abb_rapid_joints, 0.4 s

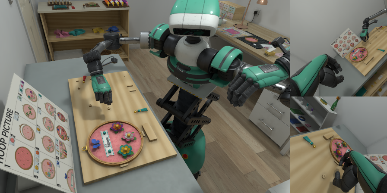R joints 96 50 -74 94 108 -63 -38, 572 -110 899, 6 8 -99, 24 97 9, 9, tips 18 30 107, 18 64 107, 6 43 74, -10 40 66, -22 39 60. L joints 87 89 -25 99 118 -88 -15, 440 382 1157, 20 -16 -97, -77 59 -26, 12, tips 15 -33 125, 21 -60 125, 4 -60 126, -12 -61 122, -28 -63 109. Torso joints 150. Base. Camera 969 501 1504, -58 -53 -61, -71 70 6
T_ROB_R: MoveAbsJ [95.9,50.1,-74.1,93.8,107.5,-63.4,-37.9], vmax, fine, tool0;
T_ROB_R: g_MoveTo 8.7;
T_ROB_R: Set_thumb [17.7,29.9,106.5];
T_ROB_R: Set_index [17.9,64.0,107.4];
T_ROB_R: Set_middle [6.3,43.3,74.5];
T_ROB_R: Set_ring [-10.1,40.4,66.4];
T_ROB_R: Set_little [-21.7,38.7,59.7];
T_ROB_L: MoveAbsJ [86.6,88.5,-24.5,98.9,117.6,-87.6,-15.5], vmax, fine, tool0;
T_ROB_L: g_MoveTo 12.0;
T_ROB_L: Set_thumb [14.7,-33.3,124.7];
T_ROB_L: Set_index [21.0,-60.1,125.3];
T_ROB_L: Set_middle [4.1,-60.3,125.6];
T_ROB_L: Set_ring [-12.5,-61.1,121.8];
T_ROB_L: Set_little [-27.5,-63.0,109.3];
Set_torso [149.7];
Set_base [0.0,0.0,0.0];

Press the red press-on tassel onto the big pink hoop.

T_ROB_R: MoveAbsJ [94.6,53.7,-71.9,84.7,118.6,-79.5,-65.4], vmax, fine, tool0;
T_ROB_R: g_MoveTo 8.8;
T_ROB_R: Set_thumb [18.1,29.8,106.4];
T_ROB_R: Set_index [17.7,64.7,107.7];
T_ROB_R: Set_middle [6.3,43.3,75.0];
T_ROB_R: Set_ring [-10.0,40.9,66.2];
T_ROB_R: Set_little [-21.4,38.6,59.6];
T_ROB_L: MoveAbsJ [86.4,88.7,-24.6,99.1,117.7,-87.4,-15.6], vmax, fine, tool0;
T_ROB_L: g_MoveTo 12.1;
T_ROB_L: Set_thumb [14.6,-32.9,124.6];
T_ROB_L: Set_index [21.0,-60.1,125.6];
T_ROB_L: Set_middle [4.1,-60.5,125.7];
T_ROB_L: Set_ring [-12.5,-60.8,121.8];
T_ROB_L: Set_little [-27.3,-63.4,109.3];
Set_base [0.0,-0.3,0.0];
